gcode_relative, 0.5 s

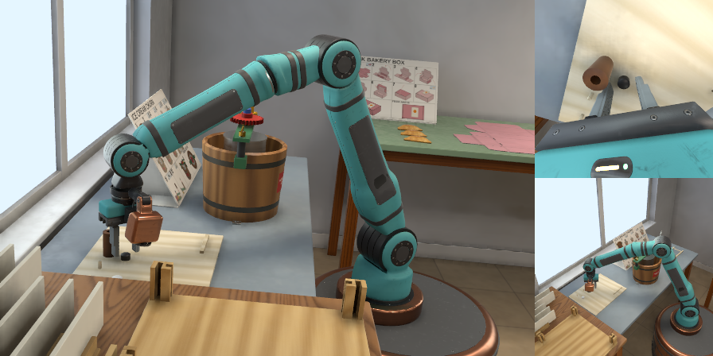R 674 477 35, 0 0 -100, -64 -76 0, 40. Base. Camera 168 1664 645, 15 -94 -31, -98 -18 8

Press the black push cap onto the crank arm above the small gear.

G91 G1 X0.7 Y-0.6 Z-6.7
